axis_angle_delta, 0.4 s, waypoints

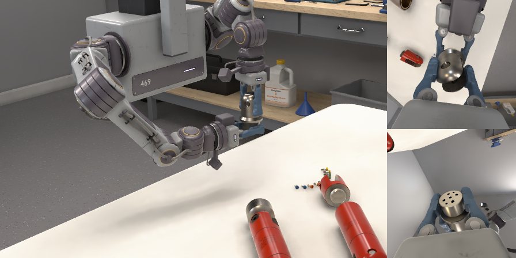R 362 2 164, 24 97 0, -97 24 0, 37. L 361 -1 216, -1 0 -100, -95 32 0, 47. Base. Camera 1315 -1137 700, -67 66 -34, 71 70 -4

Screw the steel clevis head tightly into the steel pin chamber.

right position: 0.0 0.0 0.1; rotation: 0.11 0.89 0.44 0.2; gripper: 2.8
left position: 0.1 0.0 0.1; rotation: 0.00 -0.01 -1.00 58.0; gripper: 3.7
base: 0.0 0.0 0.0
